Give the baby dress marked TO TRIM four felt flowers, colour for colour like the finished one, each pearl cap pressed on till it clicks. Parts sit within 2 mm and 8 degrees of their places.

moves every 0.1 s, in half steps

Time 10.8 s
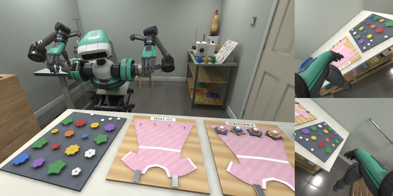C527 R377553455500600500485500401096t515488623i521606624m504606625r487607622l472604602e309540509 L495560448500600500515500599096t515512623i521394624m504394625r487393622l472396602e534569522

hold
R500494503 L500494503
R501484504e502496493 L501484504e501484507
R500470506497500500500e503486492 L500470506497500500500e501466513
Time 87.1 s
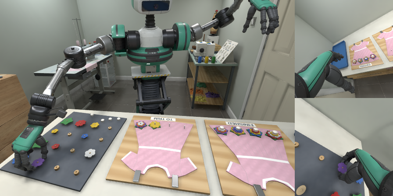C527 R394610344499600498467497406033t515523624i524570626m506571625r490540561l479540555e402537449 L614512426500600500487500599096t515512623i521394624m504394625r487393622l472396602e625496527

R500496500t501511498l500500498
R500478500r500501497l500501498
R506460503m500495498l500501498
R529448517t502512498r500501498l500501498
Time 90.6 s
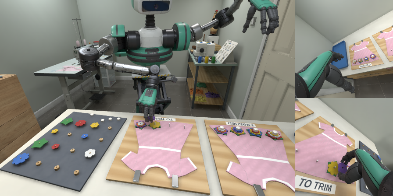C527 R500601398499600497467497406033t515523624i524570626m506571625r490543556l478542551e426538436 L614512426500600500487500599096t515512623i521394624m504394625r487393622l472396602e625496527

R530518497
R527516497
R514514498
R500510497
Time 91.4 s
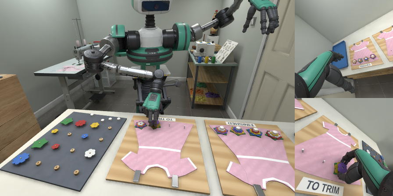C527 R504607396499600497467497406033t515523624i524570626m506571625r490543556l478542551e431540435 L614512426500600500487500599096t515512623i521394624m504394625r487393622l472396602e625496527

hold
hold
hold
R500502500
R500504500t501509498i499494499m500496499
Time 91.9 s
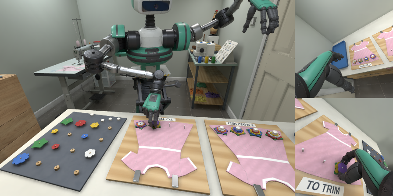C527 R504607396499600497467497406033t515523624i524570626m506571625r490543556l478542551e431541435 L614512426500600500487500599096t515512623i521394624m504394625r487393622l472396602e625496527

Rt500503500i500498500m500499500
Rt500499500i500501500m500501500
Rt500499500i500501500m500502500
Rt500498500i500502500m500502500
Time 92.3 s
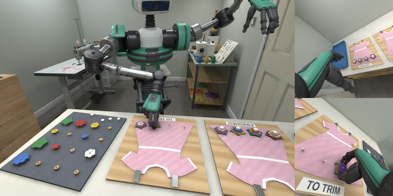C527 R504608396499600497467497406035t515521625i524571626m506572625r490543556l478542551e431541435 L614512426500600500487500599096t515512623i521394624m504394625r487393622l472396602e625496527

Rt500498500i500502500m500502500
Rt500495500i500506500m500505500r500499501l500499501
Rt500495500m500503500r500499502l500500503
Rt500495500i499503500m500502500r500498506l500499504
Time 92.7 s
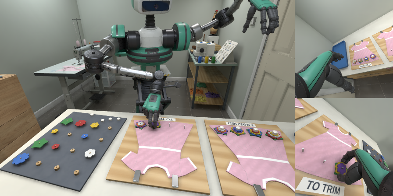C527 R504608396499600497467497406044t515517624i524576626m506576625r490542557l478541552e431541435 L614512426500600500487500599096t515512623i521394624m504394625r487393622l472396602e625496527

Rt500499500r500499504l501497504
Rr501497504l501498505
Rr500499505l500500503
Rl500501503
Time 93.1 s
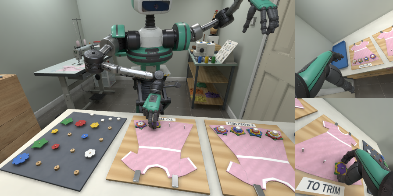C527 R504608396499600497467497406046t515516624i523577626m506577625r490539562l478539557e431541435 L614512426500600500487500599096t515512623i521394624m504394625r487393622l472396602e625496527

Rl500500502
Rr500500502
Rr500500501
R499490501
R499470501l501500500
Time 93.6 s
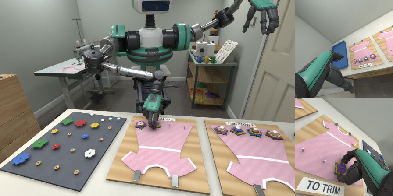C527 R504608396499600497467497406045t515516624i523577626m506577625r490540566l478539559e431541435 L614512426500600500487500599096t515512623i521394624m504394625r487393622l472396602e625496527

R479458495t500505500i500494500m500495500
R445458488
R412470481t500505500m500495500
R395484478m500499500
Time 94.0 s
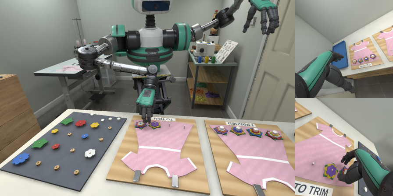C527 R497600395499600497467497406037t515520625i523572626m506572625r490540566l479539559e421536437 L615512426500600500487500599096t515512623i521394624m504394625r487393622l472396602e625497527

R389496475t500507499i500496499m500497499r500501498l500500499
R389500475t500501500i500499500m500499500r500501500l500499500
R390500476i500501500
R392500478i500502500r500500501l500500501
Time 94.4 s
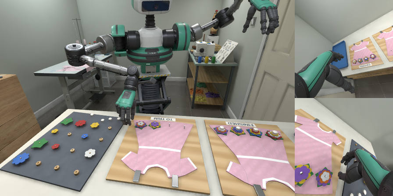C527 R472599390499600497467497406031t515524624i523570626m506570625r490541566l479539559e403533447 L614512426500600500487500599096t515512623i521394624m504394625r487393622l472396602e625497527

R390500476t500499500
R390500476
R389500475499500501500
R389498475
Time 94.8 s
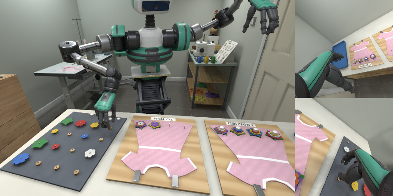C527 R453600386499600497467497406033t515523624i523571625m506570625r490541566l478539560e391531459 L614512426500600500487500599096t515512623i521394624m504394625r487393622l472396602e625497527

R390502476
R393508476
R409516481
R433522486
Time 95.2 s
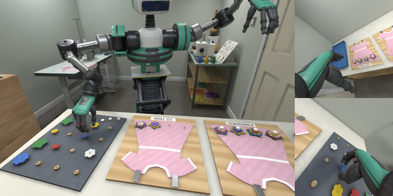C527 R429601381499600497467497406033t515523624i523571625m506570625r490541566l478539560e384530469 L614512426500600500487500599096t515512623i521394624m504394625r487393622l472396602e625497527

R461518493e494494511
R483510497
hold
hold
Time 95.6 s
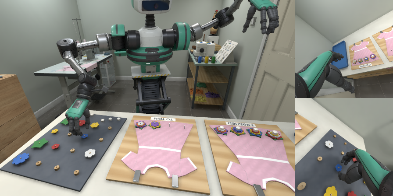C527 R424604380499600497467497406033t515523624i523571625m506570625r490541566l478539560e383529470 L614512426500600500487500599096t515512623i521394624m504394625r487393622l472396602e625496527

hold
hold
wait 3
R502514493
R503526489
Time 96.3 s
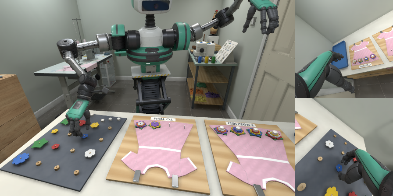C527 R424606379499600497467497406033t515523624i523571625m506570625r490541566l478539560e384530470 L614512426500600500487500599096t515512623i521394624m504394625r487393622l472396602e625496527

R503530492
R502522496
R500514500
R500506500
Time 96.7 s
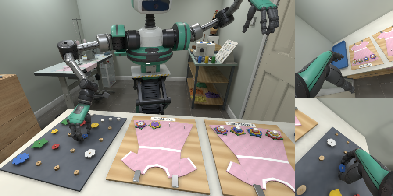C527 R424610378499600497467497406033t515523624i523571625m506570625r490541566l478539560e385531467 L614512426500600500487500599096t515512623i521394624m504394625r487393622l472396602e625496527

hold
hold
Rt500503500i500498500m500497500
Rt500505500i500495500m500495500
Rt500505500
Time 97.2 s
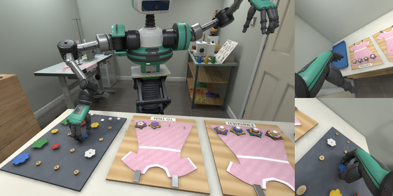C527 R424610378499600497467497406027t515526624i523568625m506567625r490541566l478539560e385531467 L614512426500600500487500599096t515512623i521394624m504394625r487393622l472396602e625496527

Rt500504500i500495500m500495500
Rt500501500i500495500m500498500
Rt500499500i500495500m500501500
Rt500504499i500499499m500498499
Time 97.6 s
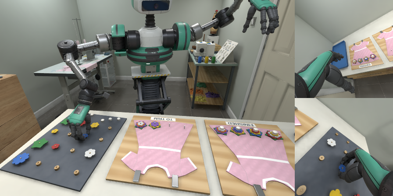C527 R424610378499600497467496406025t515525625i524564626m506566625r490541566l478539560e385531467 L614512426500600500487500599096t515512623i521394624m504394625r487393622l472396602e625496527

Rt501510498i500499499m500496499r500500498l501500498
Rt501511498m500495499r500500497
Rt501508498i499498499m500497499l501500497
Ri499496499m500496498r500500497l501500497
